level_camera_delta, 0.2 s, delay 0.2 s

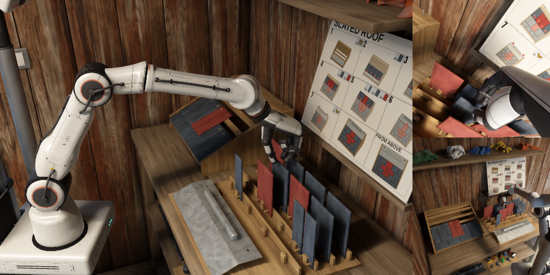R 207 726 1245, 0 100 1, 95 -1 32, 19, tips 21 46 176, 33 86 178, 9 86 178, -14 57 94, -30 55 84. Base. Camera 928, -2 46 89, 100 4 0

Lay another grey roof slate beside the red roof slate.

R500534500500500500499t500499500m500501500r500500499l500500500 B500500500
